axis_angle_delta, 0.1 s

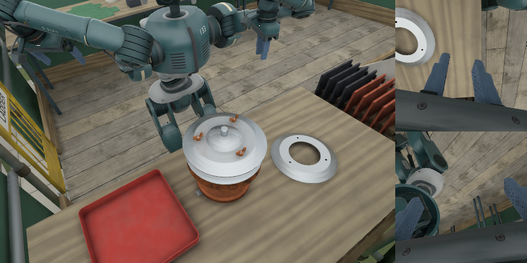R 58 -433 471, -36 25 -90, -60 -80 1, 110. L 320 185 390, 0 -1 -100, -94 33 -1, 32. Base. Camera 871 -412 829, -60 33 -73, 54 84 -7

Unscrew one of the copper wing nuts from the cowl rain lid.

right position: -1.8 2.8 1.5; rotation: 0.04 0.61 -0.79 20.3
left position: 0.0 0.0 0.0
